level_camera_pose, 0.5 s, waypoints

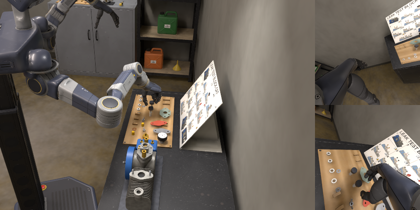R 0 792 1245, 0 100 -1, 83 1 56, 38, tips 15 20 125, 24 73 125, 6 73 126, -10 40 66, -22 40 59. L -259 528 1594, 0 100 0, -95 0 -32, 96, tips 15 12 123, 21 -106 124, 4 -106 125, -13 -107 122, -28 -104 102. Base. Camera 887, 2 55 84, 100 -4 0
R500698561500600499583501556038t500500500i500500500m500500500r500500500l500500500 L435632649500600500405500468096t500500500i500500500m500500500r500500500l500500500 B500500500

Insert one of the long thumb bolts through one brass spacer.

R500703565500600500581500558038 L435632648
